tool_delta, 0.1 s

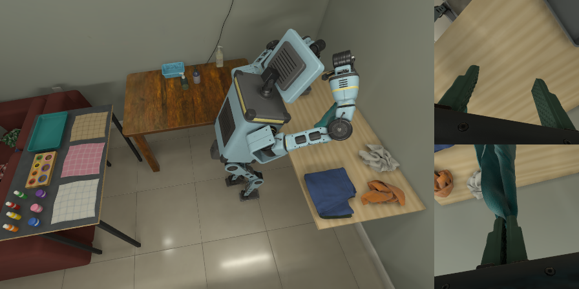R 632 830 881, 50 86 8, -15 0 99, 3. L 563 1034 1221, 0 100 0, 71 0 70, 68. Base. Camera 2207, -3 83 55, 100 4 0

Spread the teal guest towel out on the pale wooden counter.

R501500499500500500497 L500499499500500500500 B543512500
